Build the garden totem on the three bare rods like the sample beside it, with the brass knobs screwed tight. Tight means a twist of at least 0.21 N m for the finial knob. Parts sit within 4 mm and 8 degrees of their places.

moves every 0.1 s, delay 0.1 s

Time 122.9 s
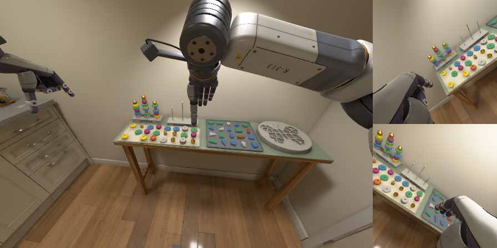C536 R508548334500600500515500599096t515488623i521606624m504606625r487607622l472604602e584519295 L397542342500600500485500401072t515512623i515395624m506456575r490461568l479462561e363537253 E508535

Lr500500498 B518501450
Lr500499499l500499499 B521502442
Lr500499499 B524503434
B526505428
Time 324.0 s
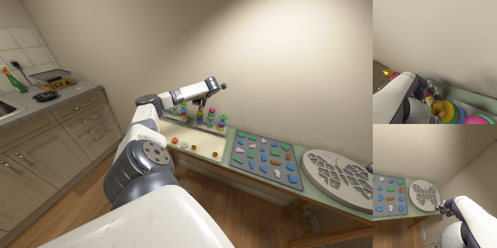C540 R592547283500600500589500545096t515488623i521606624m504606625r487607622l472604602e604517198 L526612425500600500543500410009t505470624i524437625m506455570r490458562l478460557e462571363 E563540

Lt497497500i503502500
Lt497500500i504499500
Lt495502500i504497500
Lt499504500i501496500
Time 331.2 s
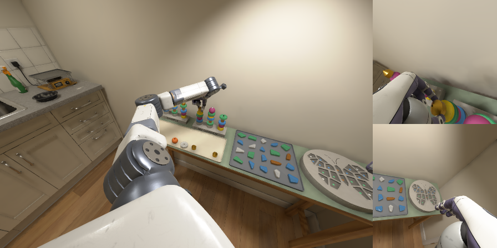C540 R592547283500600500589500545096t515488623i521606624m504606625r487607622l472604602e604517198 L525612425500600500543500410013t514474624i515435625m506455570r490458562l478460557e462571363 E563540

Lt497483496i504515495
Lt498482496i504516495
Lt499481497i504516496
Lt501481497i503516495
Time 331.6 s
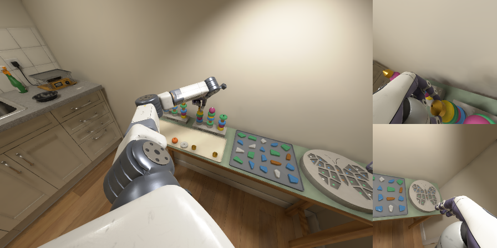C540 R592547283500600500589500545096t515488623i521606624m504606625r487607622l472604602e604517197 L525612425500600500543500410011t506472624i521437625m506455570r490458562l478460557e462571363 E563540

Lt502481497i500517495
Li498516495
Lt498499500i503501500
Lt496502500i504498500
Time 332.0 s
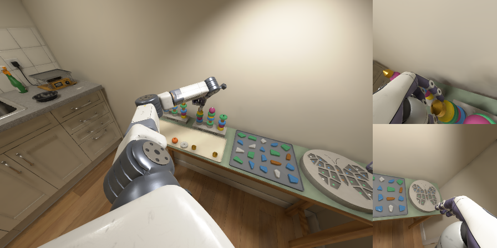C540 R592547283500600500589500545096t515488623i521606624m504606625r487607622l472604602e604517198 L525612424500600500543500410003t500466624i529441625m506455570r490458562l478460557e462571363 E563540

Lt497503500i504497500
Lt501505500i499495500
L500501500t508508500i492493500
Lt515508500i486492500
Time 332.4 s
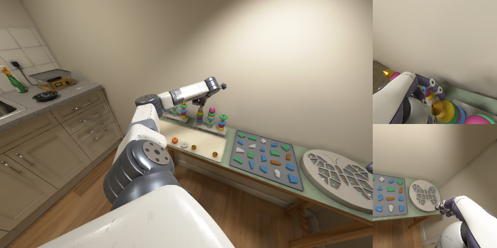C540 R592547283500600500589500545096t515488623i521606624m504606625r487607622l472604602e604517198 L525612425500600500543500410010t498471624i531437625m506455570r490458562l478460557e463571363 E563540

Lt515506500i486495500
Lt510499500i491501500
Lt505490499i497510499
Lt502484497i501516497
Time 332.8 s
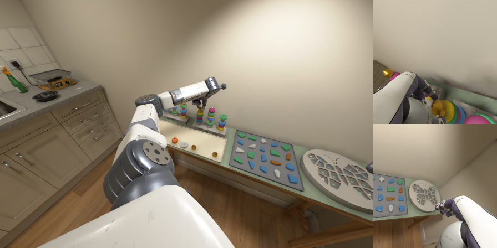C540 R592547283500600500589500545096t515488623i521606624m504606625r487607622l472604602e604517198 L525613425500600500543500410017t515476624i515432625m506455570r490458562l478460557e462571363 E563540

Lt498484497i502516496
hold
Lt498485496i504515495
Lt497484496
Lt497483496i504516495
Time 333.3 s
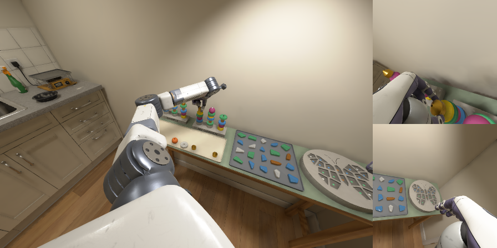C540 R592547283500600500589500545096t515488623i521606624m504606625r487607622l472604602e604517198 L525613425500600500543500410013t512473624i517435625m506455570r490458562l478460557e462571363 E563540

Lt498482496i504516495
Lt498481497i503517496
Lt500481497i502517495
Lt502481497i499517495
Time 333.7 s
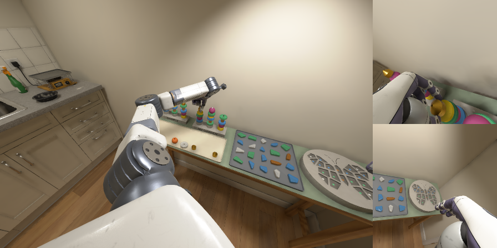C540 R592547283500600500589500545096t515488623i521606624m504606625r487607622l472604602e604517198 L525613425500600500543500410008t504470624i526438626m506455570r490458562l478460557e462571363 E563540

Lt497497500i503503500
Lt496500500i503499500
Lt496503500i504497500
Lt499504500i501496500
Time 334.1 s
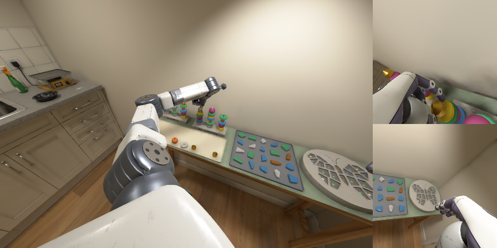C540 R592547283500600500589500545096t515488623i521606624m504606625r487607622l472604602e604517198 L525612425500600500543500410005t498468624i531440626m506455570r490458562l478460557e462571363 E563540

Lt505507500i495493500
Lt513508500i488492500
Lt516507500i485494500
Lt512502500i489499500
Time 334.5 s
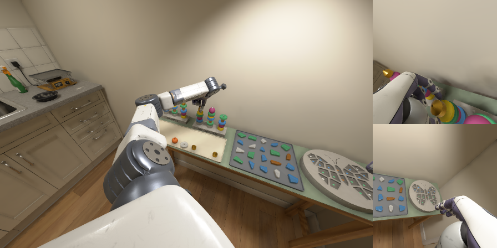C540 R592547283500600500589500545096t515488623i521606624m504606625r487607622l472604602e604517198 L525613425500600500543500410017t506475624i523432626m506455570r490458562l478460557e462571363 E563540

Lt506494499i495507499
Lt503486497i500514497
Lt502483496i502516496
Lt498484497i502515496
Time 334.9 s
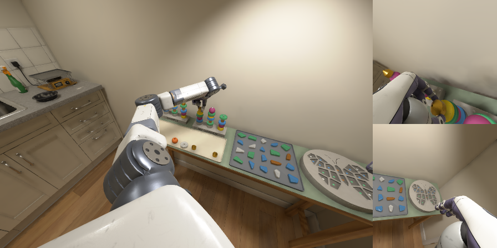C540 R592547283500600500589500545096t515488623i521606624m504606625r487607622l472604602e604517198 L525613424500600500543500410013t515474624i516435625m506455570r490458562l478460557e462571363 E563540

Li503515496
Lt497484496
Lt497483496i504516495
Lt498482496i504516495
Lt498481497i503517495
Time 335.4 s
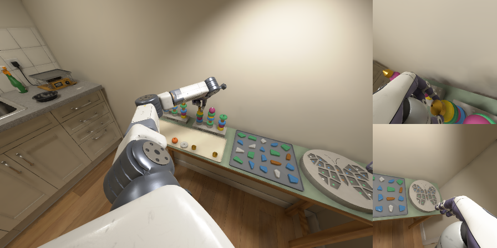C540 R592547283500600500589500545096t515488623i521606624m504606625r487607622l472604602e604517198 L525613425500600500543500410012t511473624i519435626m506455570r490458562l478460557e462571363 E563540

Lt500481497i502517495
Lt501481497i499517495
Li498516495
Lt497499500i503501500
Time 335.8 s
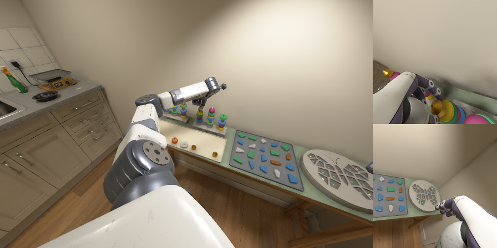C540 R592547283500600500589500545096t515488623i521606624m504606625r487607622l472604602e604517198 L525613424500600500543500410006t503468624i528440625m506455570r490458562l478460557e462571363 E563540

Lt495502500i504498500
Lt497503500i503496500
Lt502505500i498494500
Lt510508500i491492500
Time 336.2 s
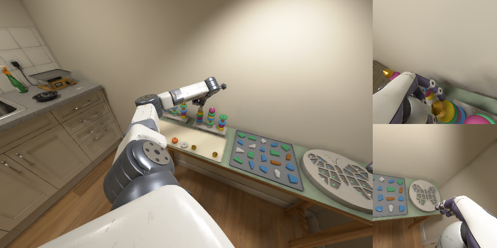C540 R592547283500600500589500545096t515488623i521606624m504606625r487607622l472604602e604517198 L525613425500600500543500410007t497469624i532439625m506455570r490458562l478460557e462571363 E563540

Lt515508500i486493500
Lt514504500i487497500
Lt508497499i492503499
Lt504489498i498512498
